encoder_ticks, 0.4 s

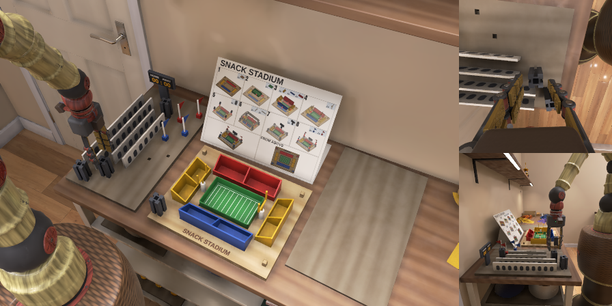R joints -29 -1 39 110 0 32 108, 403 207 123, 0 0 -100, -98 -19 0, 48. Torso joints 280. Base. Camera -91 -569 1085, 55 34 -76, 51 -86 -1
1717,2034,2486,3300,2044,2416,3281,48,280,0,0,2048

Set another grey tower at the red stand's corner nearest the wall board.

1717,2070,2514,3288,2043,2365,3281,48,280,0,0,2048
